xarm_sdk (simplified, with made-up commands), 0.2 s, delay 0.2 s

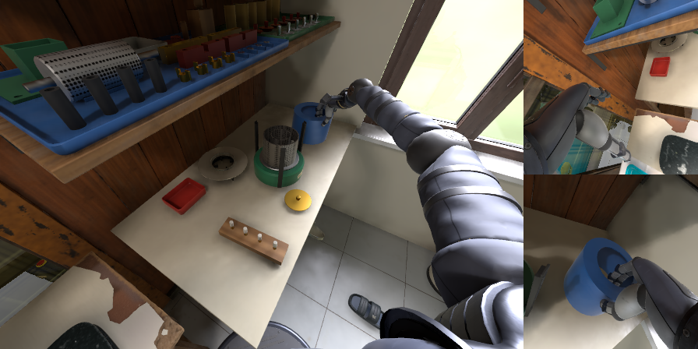R 777 -435 173, 17 2 -99, 99 4 17, 24, tips 15 29 124, 23 68 125, 6 67 125, -10 43 56, -22 42 51. L 300 399 432, 0 0 -100, -100 0 0, 96, tips 15 12 123, 21 -106 124, 4 -106 125, -13 -107 122, -28 -104 102. Base. Head -13 46. Camera 129 -19 592, 68 -16 -72, -23 -97 0
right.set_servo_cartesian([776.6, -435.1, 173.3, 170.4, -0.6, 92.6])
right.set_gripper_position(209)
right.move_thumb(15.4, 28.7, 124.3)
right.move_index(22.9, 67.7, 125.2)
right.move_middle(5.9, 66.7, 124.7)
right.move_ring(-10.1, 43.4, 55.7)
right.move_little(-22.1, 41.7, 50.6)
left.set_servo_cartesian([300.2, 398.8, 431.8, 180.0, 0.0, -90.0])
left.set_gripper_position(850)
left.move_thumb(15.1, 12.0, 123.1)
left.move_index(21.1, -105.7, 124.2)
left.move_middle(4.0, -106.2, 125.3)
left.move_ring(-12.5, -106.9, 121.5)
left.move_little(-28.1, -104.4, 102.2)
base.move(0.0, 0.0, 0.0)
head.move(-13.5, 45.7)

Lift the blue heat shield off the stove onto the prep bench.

right.set_servo_cartesian([776.4, -436.9, 118.9, 169.9, -0.4, 89.9])
right.set_gripper_position(80)
right.move_thumb(16.5, 39.5, 121.3)
right.move_index(22.4, 61.0, 123.7)
right.move_middle(6.4, 62.7, 122.6)
right.move_ring(-10.4, 42.8, 56.0)
right.move_little(-21.7, 41.7, 50.5)
left.set_servo_cartesian([299.7, 399.3, 431.7, 180.0, 0.0, -90.0])
head.move(-13.3, 45.7)
